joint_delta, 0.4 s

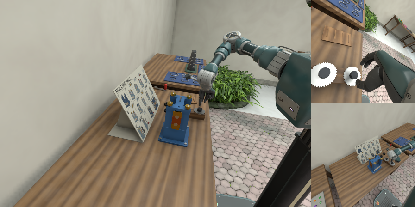R joints 106 66 -133 128 -105 102 -2, 327 -335 873, 0 -1 -100, -44 -90 1, 46, tips 15 17 124, 24 78 125, 7 78 126, -10 40 66, -21 40 59. Torso joints 685. Base. Camera 533 618 1362, 7 -87 -49, -99 -12 8

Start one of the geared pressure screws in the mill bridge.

R420476517461463462513501t500499500i501500500m500501500l499500500 T499 B500500500
